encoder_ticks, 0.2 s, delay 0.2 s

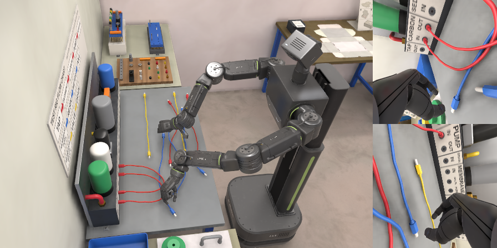R joints 87 11 -117 67 45 -71 60, 656 -122 64, 5 -57 -82, 100 9 0, 11, tips 13 23 104, 13 56 105, 5 36 62, -8 34 56, -18 33 50. L joints 84 27 -112 61 45 -72 57, 665 310 63, -15 55 -82, -97 -26 0, 12, tips 12 -22 104, 13 -57 105, 6 -37 62, -8 -34 55, -18 -33 50. Torso joints 715. Base. Camera 748 1073 1279, -13 -71 -69, -99 14 4
3036,2169,719,2812,2563,1236,2732,11,13,23,104,13,56,105,5,36,62,-8,34,56,-18,33,50,3002,2352,778,2747,2555,1231,2702,12,12,-22,104,13,-57,105,6,-37,62,-8,-34,55,-18,-33,50,715,0,0,2048

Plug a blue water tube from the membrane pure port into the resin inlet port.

3018,2160,716,2791,2554,1247,2736,11,13,22,104,13,57,105,5,36,62,-8,34,55,-18,33,49,2986,2345,776,2731,2548,1242,2709,12,12,-22,104,13,-56,105,5,-37,63,-8,-34,55,-18,-33,49,715,0,0,2048
